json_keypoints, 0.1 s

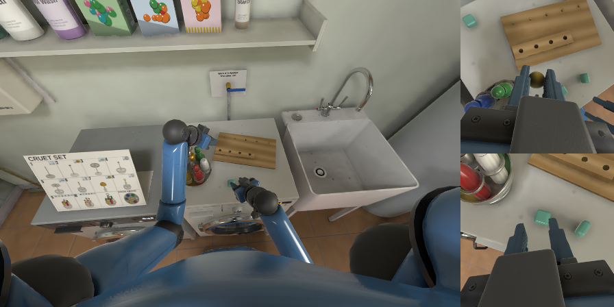R 409 -62 130, 64 30 -71, 42 -91 0, 34. L 556 35 250, 46 -41 -79, -66 -75 0, 23. Base. Camera 102 -6 813, 56 -5 -83, -8 -100 0
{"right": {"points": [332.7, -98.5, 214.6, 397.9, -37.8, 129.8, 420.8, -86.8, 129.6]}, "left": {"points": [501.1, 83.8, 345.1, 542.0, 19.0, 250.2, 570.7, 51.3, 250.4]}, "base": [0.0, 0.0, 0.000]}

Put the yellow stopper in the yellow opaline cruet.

{"right": {"points": [332.8, -98.8, 214.9, 398.1, -38.2, 130.1, 420.9, -87.1, 129.9]}, "left": {"points": [458.9, 117.8, 367.6, 512.1, 66.0, 272.8, 524.4, 82.0, 273.2]}, "base": [0.0, -0.1, 0.000]}
